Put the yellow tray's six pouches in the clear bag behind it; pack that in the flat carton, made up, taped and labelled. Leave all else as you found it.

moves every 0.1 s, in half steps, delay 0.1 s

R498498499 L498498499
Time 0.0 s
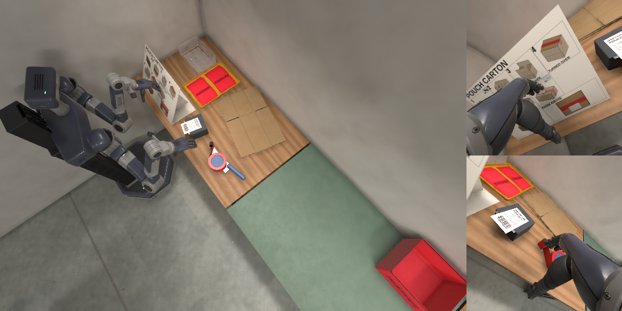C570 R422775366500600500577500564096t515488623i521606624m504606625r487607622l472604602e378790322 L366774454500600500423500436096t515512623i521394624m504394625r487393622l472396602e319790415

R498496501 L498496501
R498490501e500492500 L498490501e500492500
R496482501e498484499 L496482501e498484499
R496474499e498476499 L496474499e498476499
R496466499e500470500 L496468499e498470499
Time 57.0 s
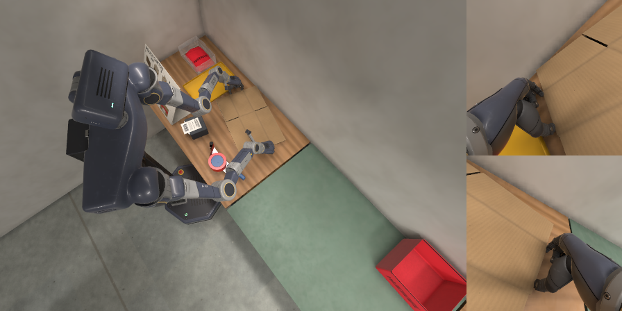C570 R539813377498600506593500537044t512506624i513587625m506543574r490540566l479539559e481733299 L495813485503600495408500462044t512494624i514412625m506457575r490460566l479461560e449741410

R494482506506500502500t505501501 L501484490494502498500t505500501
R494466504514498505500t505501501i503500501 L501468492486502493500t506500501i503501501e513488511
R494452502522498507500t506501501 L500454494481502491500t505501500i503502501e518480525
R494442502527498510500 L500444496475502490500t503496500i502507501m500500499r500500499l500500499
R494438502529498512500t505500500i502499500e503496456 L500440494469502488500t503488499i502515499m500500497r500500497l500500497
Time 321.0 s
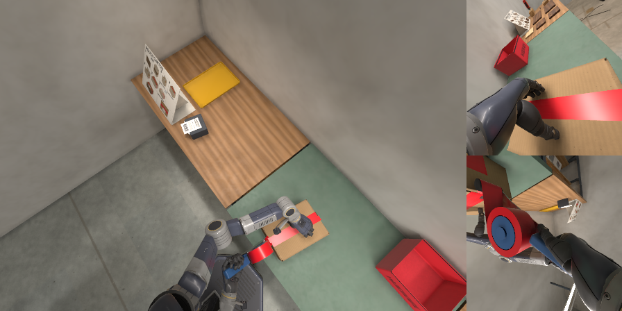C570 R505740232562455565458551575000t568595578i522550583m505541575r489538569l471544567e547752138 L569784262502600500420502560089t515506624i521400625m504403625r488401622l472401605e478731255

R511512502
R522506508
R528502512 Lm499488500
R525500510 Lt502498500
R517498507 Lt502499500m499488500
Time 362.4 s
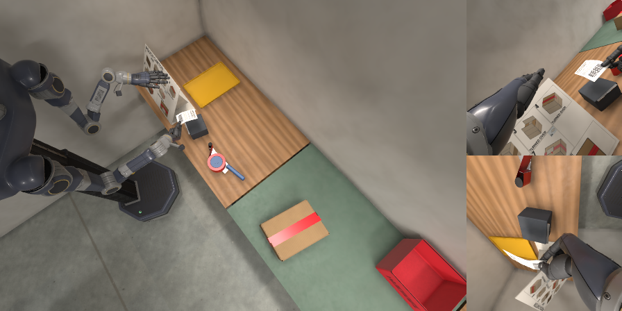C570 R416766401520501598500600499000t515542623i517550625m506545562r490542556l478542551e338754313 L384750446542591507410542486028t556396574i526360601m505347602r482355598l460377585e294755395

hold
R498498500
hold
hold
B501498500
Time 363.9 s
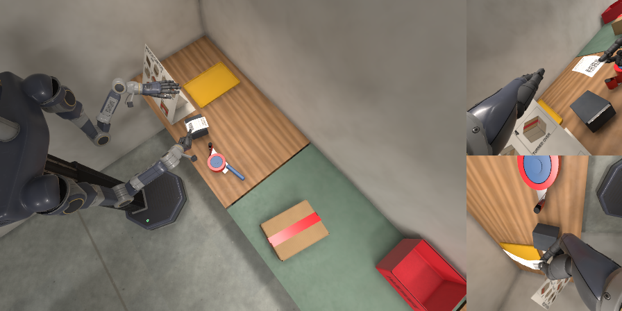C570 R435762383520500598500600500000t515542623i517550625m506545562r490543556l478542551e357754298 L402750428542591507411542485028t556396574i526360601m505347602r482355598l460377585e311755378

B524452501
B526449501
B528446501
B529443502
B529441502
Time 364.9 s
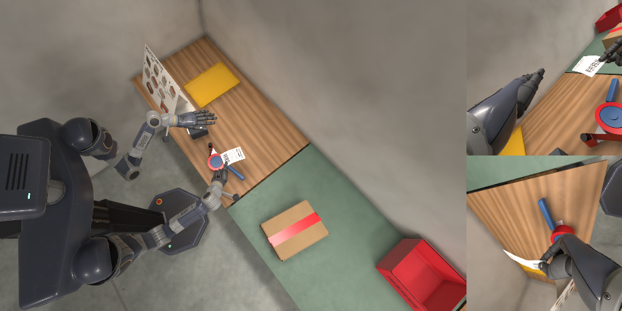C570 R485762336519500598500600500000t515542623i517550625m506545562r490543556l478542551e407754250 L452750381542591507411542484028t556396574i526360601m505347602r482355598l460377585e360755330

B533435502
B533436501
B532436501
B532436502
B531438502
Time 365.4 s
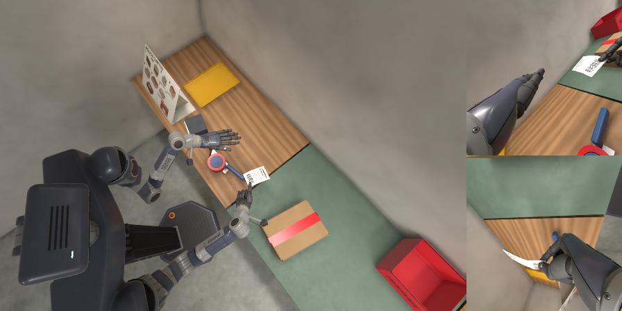C570 R515762309518500598500600500000t515542623i517550625m506545562r490543556l478542551e437754223 L481750353541591507411542484028t556396574i526360601m505347602r482355598l460377585e390755302

B530440501
B530441501
B529443502
B527446502
B526449501
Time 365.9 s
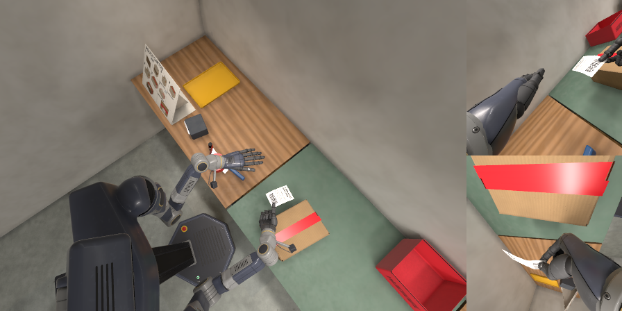C570 R542762284518500598500600500000t515542623i517550625m506545562r490543556l478542551e465754198 L508750329541591508411542483028t556396574i526360601m505347602r482355598l460377585e417755277

B525452501
B523455501
B521458501
B519462501
B517467501
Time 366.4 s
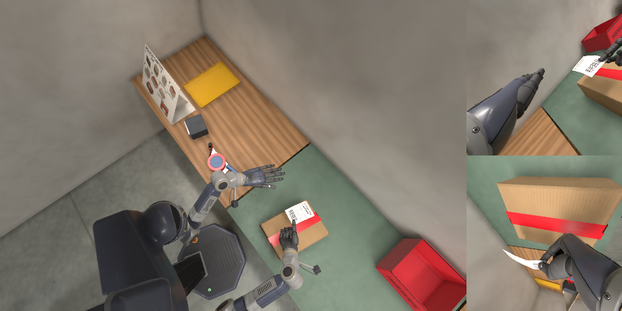C570 R563762266517500599500600500000t515542623i517550625m506545562r490543556l478542551e487754178 L529750310541591508411542483028t556396574i526360601m505347602r482355598l460377585e439755257

Rt509535480i510460472 B515471501
B512475501
B510479500
B508483500
B506488500
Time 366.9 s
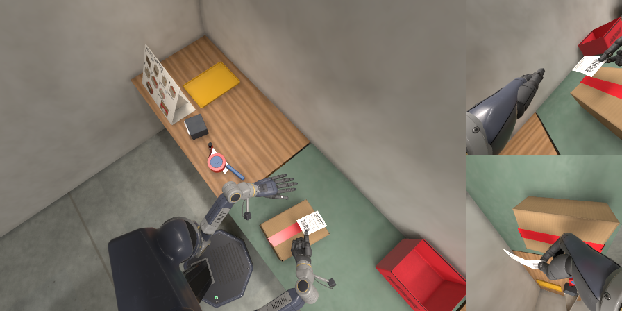C570 R574762255517500599500600500000t515542623i517550625m506545562r490543556l478542551e499754166 L540750299541591508411542483028t556396574i526360601m505347602r482355598l460377585e451755245

B504493500
hold
hold
hold
hold
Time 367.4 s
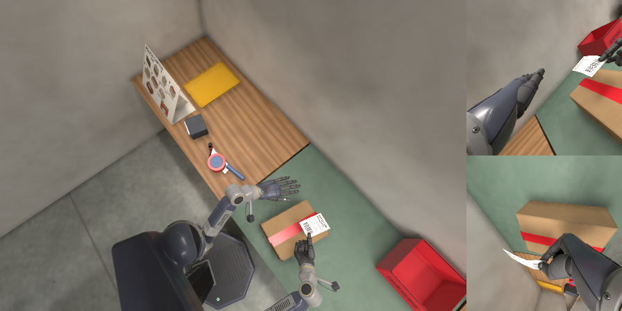C570 R576762253517500599500600500000t515542623i517550625m506545562r490543556l478542551e502754164 L542750297541591508411542483028t556396574i526360601m505347602r482355598l460377585e454755242

hold
R499500496 L503502497500504500500
R493500488500500502500 L510512494500520500500
R484498480497498505500 L518524492501538502500
R481498475496498507500 L523530491501546502500
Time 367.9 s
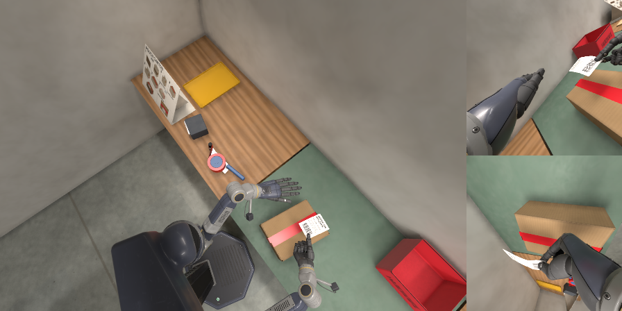C570 R575762252517501599499600499000t515542623i517550625m506545562r490543556l478542551e502754163 L544752297542591504409542492028t556396574i526360601m505347602r482355598l460377585e454756245

R481500475498498508500 L523530489500548500500
R481500475499498506500 L523530489500548500500
R481500475497498505500 L525530490501548502500
R483500475497498505500 L526530488501548502500
R484498473497498505500 L525530490500546500500
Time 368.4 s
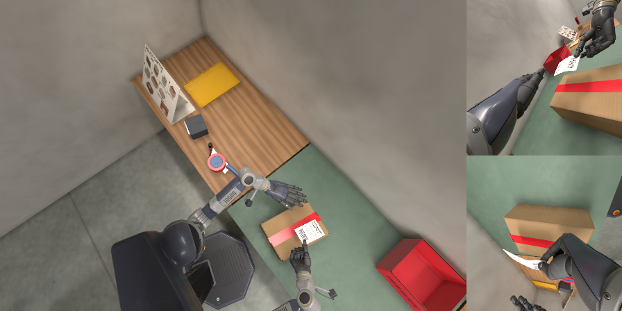C570 R570763245515505599492600496000t515542623i517550625m506545562r490543556l478542551e499755160 L551761293537592486415539535028t556396574i526360601m505347602r482355598l460377585e453753269

R482498473498498508500 L525530490500546500500
R483500477499498506500 L526530488501546502500
R489500485 L526528488501546502500e549458571
R496498493500500502500 L526528488500548502500e559454564
L526530488500548502500e572452550
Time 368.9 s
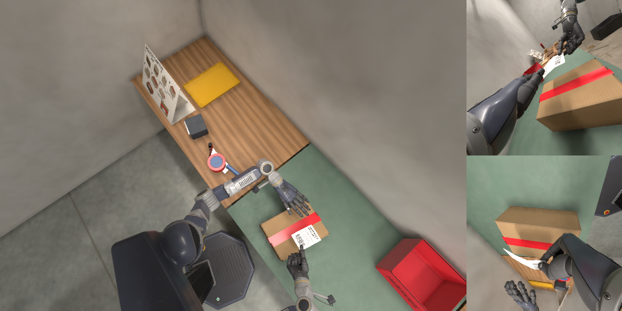C570 R567763240513508599488599494000t515542623i517550625m506545562r490543556l478542551e497755157 L558770290525593472439538569028t556396574i526360601m505347602r482355598l460377585e463744289

R500504500 L528530486502542500500e578452533
R500528500 L525526471502526500500e555474509
R497552497 L523522454e527500490
R497556495 L523526448e514510483
R497550495 L523530448
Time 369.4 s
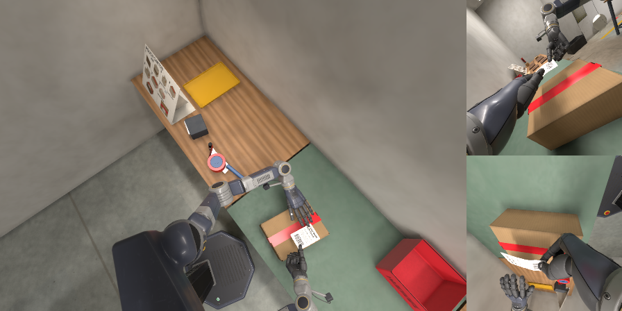C570 R567771240513508599487599494000t515542623i517550625m506545562r490543556l478542551e496756155 L566778282516593467458537583028t556396574i526360601m505347602r482355598l460377585e478736296

R499540498 L521542454
R498532500 L520552460
R500520500 L513554472
R499510498 L504552484
R499502498 L500548492
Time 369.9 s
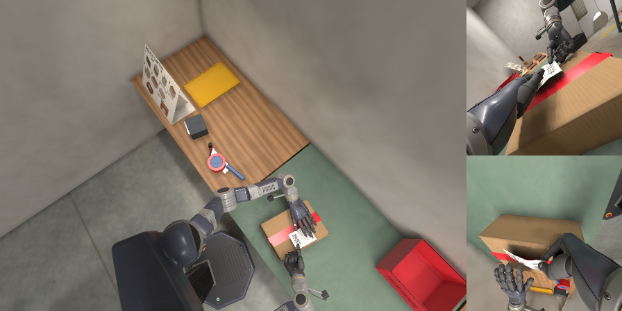C570 R567780240513508599487599494000t515542623i517550625m506545562r490543556l478542551e495756154 L571791272516593467458537583028t556396574i526360601m505347602r482355598l460377585e483738290

L499542498
L498534500
Rt509534480i510459471 L499528498i501498497
L499522498t499500501i501498497
L496520499i500503503
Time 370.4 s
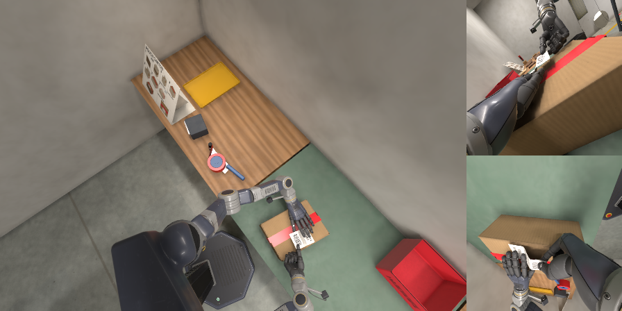C570 R567780240514508599487599494000t516542623i517550625m506545562r490543556l478542551e495756154 L571800271517592465458539582030t556396574i527356597m505345600r482355597l460377585e488737287

L497516497i500503503m499503504
Lt501500500i501501500
Li500504503m498504505
Lt499500500i501501500
Li501504503m498506506r500502502
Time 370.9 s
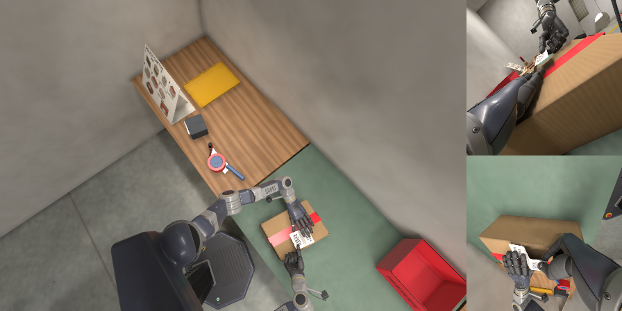C570 R567780240514508599487599494000t516542623i517550625m506545562r490543556l478542551e495756154 L571801271518591464459541582032t557396574i526355595m505344599r482354596l460377585e489737287

Lt499500500i501502500m498505506
Rt506527487i507467481 Li501503502m498506507
Rt502510497i502488495 Li501502499r500502503
Rt500499500i500501500 Li501500498m498507507
R498500500t500499500i500503500 L496510499t499499500i501501500m498507508r500503504
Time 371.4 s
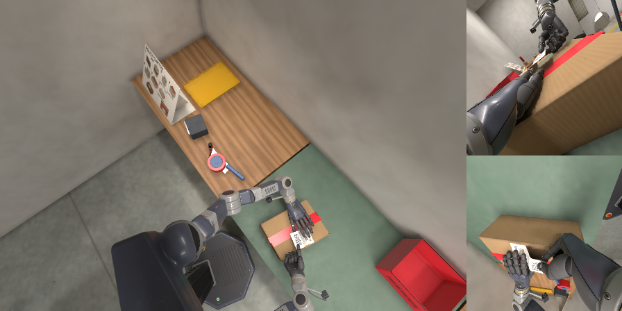C570 R567780240514508599487599494000t516540624i517550625m506545562r490543556l478542551e495756154 L571801271519592464459540582031t555396574i527355593m505344599r482354596l460377585e489737287

Rt500497499i499504500 Lm498508508r500504504
Rt500496500i499504500 Lt501500500i501501502m498508509
Rt500491500i499511500m500499505r500498504l501498502 Li501501503
Rt500494501i499512500m500499504r500499503l501497503 Li501502503m498508509
Ri498512500m500499508r500498507l500498505 Lt499500500i501502503m498509510r501504505
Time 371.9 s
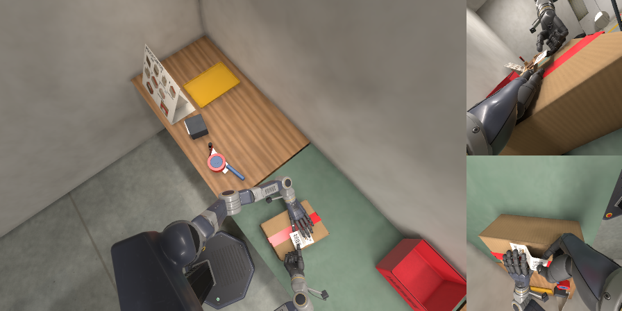C570 R567779240513508599488599494001t516534624i516556625m506544565r490542558l479541552e495756154 L571801271519592464459540582031t556396574i527355594m505345599r482354596l460377585e489737287

Rt499499500i498512500m500500505r500499504l500499504 Lt499500500i501502503m498510510
Ri498512501r500500504 Lt500501500i501502503m498510510r501505505
Ri498512501m500500502r500500502l501500502 Lt501500500i501503504m498510511
R496514493i498513502m500500502r500500502 Li501501502
R494512480i498513502m500500502r500500502l501500502 Li501501502r501505505
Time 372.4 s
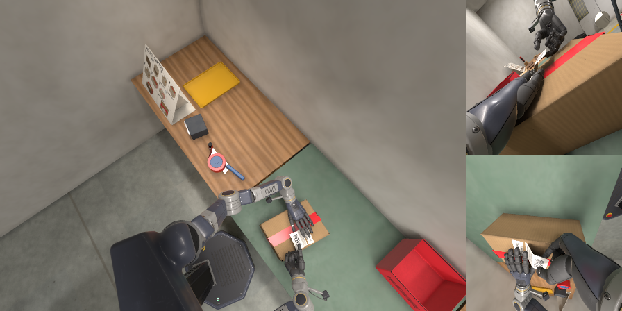C570 R567778240513508599488599494004t515532624i516559624m506544571r490541564l479539557e495756154 L571801271519591464459541582031t556396574i527356595m504346601r482355597l460377585e489737287

R492512465i498513502m500500502r500500502l500500502 Li501502503r501505506
R490506448m500500502r500499501 Lt501500500i501503504
R488500431r500499501 L496510499m498511511
R489486417i499506501 L493496496i500503503
R488470415i500495500 L486484490i500504504m498510510r501504505
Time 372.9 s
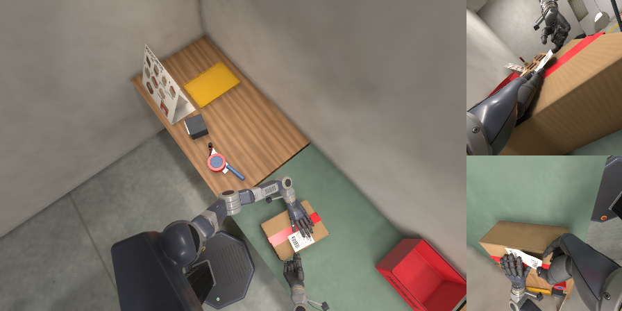C570 R565778228513508599487599493011t515532624i514572626m507544574r490540566l479539559e491756149 L571801271519591464459541582030t557396574i528356596m504347602r482356598l460377585e489737287

R489452425i501491500 L463476475t499500500i500502502m499509508e440526500
R490436440 L440474459i499499499m502507506r501500500e418536489
R492422457 L433490453i499498498m503505505r500497496
R494418472 L440510457i499498498m502497497
R499448487i500499500 L463524473m501493493r499497496
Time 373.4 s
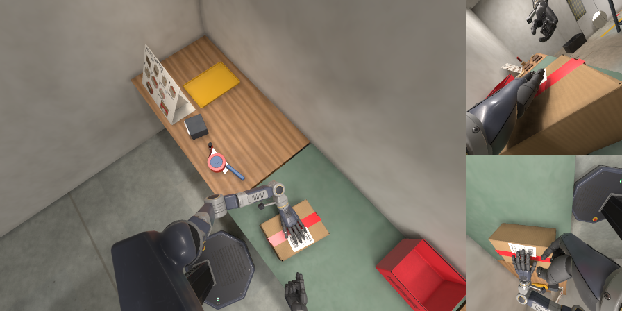C570 R562762211514508599487599494007t515531624i515563626m507543574r490540566l479539560e486755146 L559797263517593467458537583025t556396574i527357598m503356611r483358600l460377585e472745284

R501484496 L484530488m501494494
L497526497m502496496
L499520498i500500499r500501501
R498498500 L499516498i500501501r500501502
L499510498t499500500i500503503m502503504r500501502
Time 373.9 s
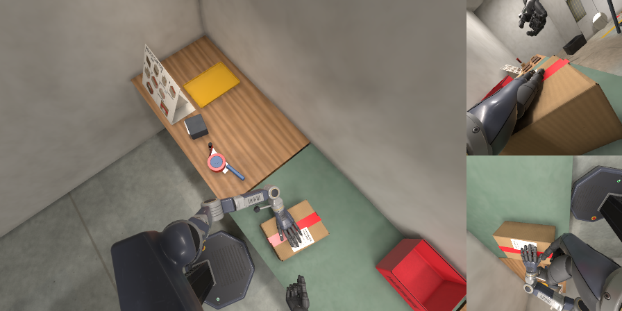C570 R562758210513508599487599494006t515532624i515563626m507544574r490540566l479539560e488755148 L556802260518592465458540582032t556396574i527354593m504344598r482353594l460377584e468748280

L498492500i500502503
L495472503t501500501i500503504m502504505r500503504
L488448518t501500501i500503504m501504505r500503504
L479428534i500501501m500501502r500501501
L470424557m499500500e481490526
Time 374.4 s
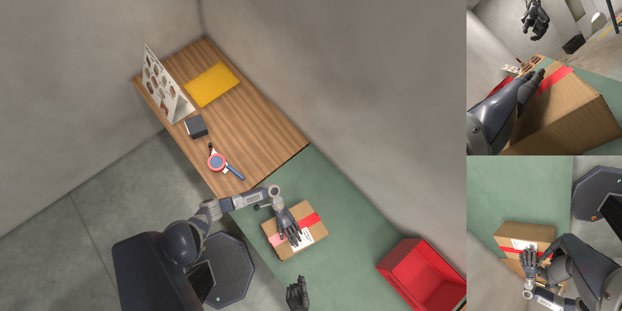C570 R563758210513508599487599494006t515532624i515563626m507544574r490540566l479539560e488755148 L554794263517593466458538583029t556396574i527357597m506347603r482355598l460377585e466748280

L463434567m499499499e482486533
L475460543m499499498
L492486515m500499499
hold
hold
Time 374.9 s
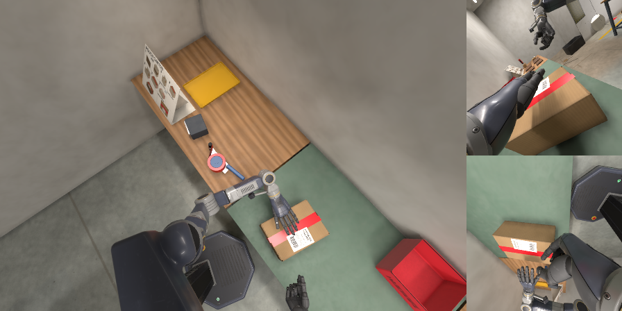C570 R562758210513508599487599494006t515532624i515563626m507544574r490540566l479539560e488755148 L548782274517593467458537583030t556396575i527357597m505346602r482355598l460377585e462746285

hold
L499500498m500499499
hold
R499500498 L500502500
Lm500499499
hold
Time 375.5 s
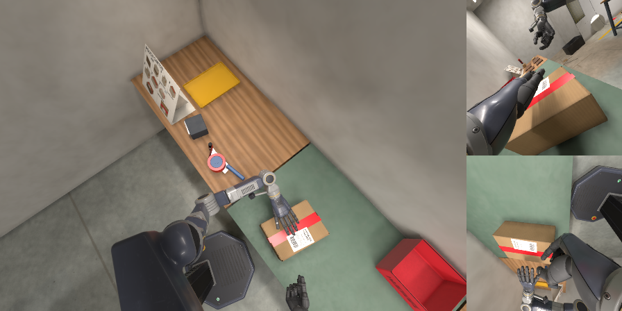C570 R562758210513508599487599494006t515532624i515563626m507544574r490540566l479539560e488755148 L548783274516593467458537583030t556396575i527357597m505345601r482355598l460377585e463746285

hold
R513492462t500491500i500508499 L483466512
R529482423t500496500i500504499 L467432527
R534478409t501489501i500511500 L463420532
R533480415t500496500i499504500 L466426529
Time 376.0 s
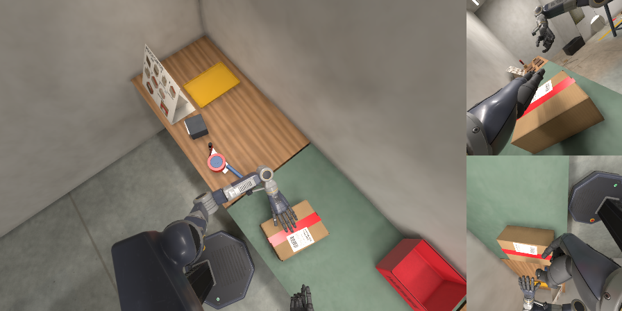C570 R567755199514508599487599494014t515526624i515567625m507544574r490540566l479539560e490756151 L544773278517593467458537583031t556396575i527357597m505345600r482355598l460377585e461746286

R525486440t500489500i500511500 L474448521
R515490464t500484500i500516500 L485468511
R510492474t500477500i500522500e520498494 L490476508
R508494475e514500477 L490478508
R509494473e511500470 L488478507
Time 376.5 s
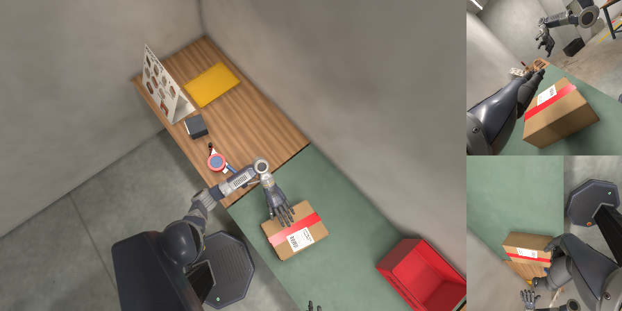C570 R572752187513508599487599494047t515504625i515590626m506544574r490540566l479539560e501755156 L539762283517593467458537583031t556396575i527357597m505345600r482355598l460377585e459744289

R509494473e512500468 L488478507
R509494473t500498500i500503500e510500467 L490478508
R512492468t500491499i500510499e513498462 L487472509e494490515
R516490459t500490499i500510499e518496453 L482464514e491488519
R517490455e518494449 L480460516e494488517
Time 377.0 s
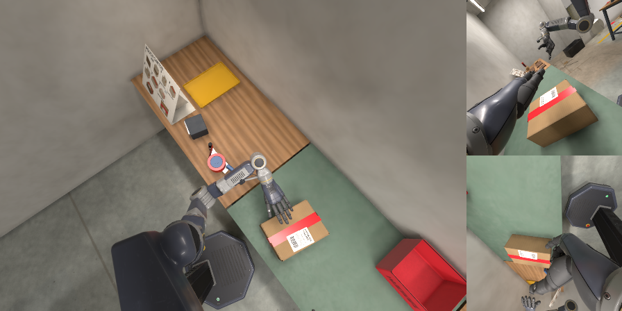C570 R576750179513508599487599494064t515493624i515602625m506544574r490540566l479539560e504755147 L536755286517593467458537583031t556396575i527357597m505345600r482355598l460377585e458742292

R515490454e518492453 L482462514e491484520
R509492469e511494470 L488476507e492486517
L496490501
L498498500
hold
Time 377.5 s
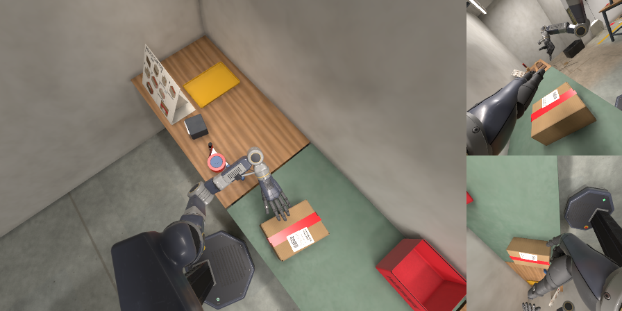C570 R579749171513508599487599494071t515488623i515605624m506544574r490540566l479539560e508753138 L533748289517593467458537583031t556396575i527357597m505345600r482355598l460377585e456739296

R498500500
hold
hold
hold
hold
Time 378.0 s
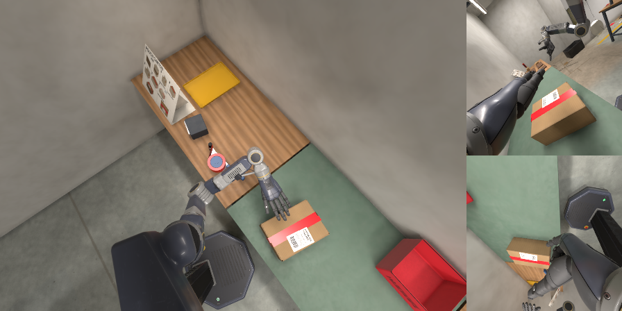C570 R579749171513508599487599494071t515488623i515605624m506544574r490540566l479539560e508753138 L533748289516593467458537583031t556396575i527357597m505345600r482355598l460377585e456739296

hold
hold
hold
hold
hold
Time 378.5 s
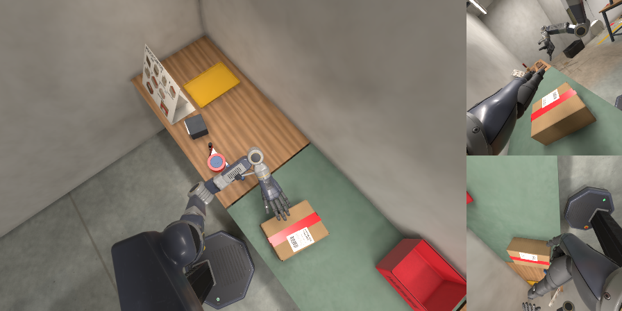C570 R579749171513508599487599494071t515488623i515605624m506544574r490540566l479539560e508753138 L533748289516593467458537583031t556396575i527357597m505345600r482355598l460377585e456739296

done
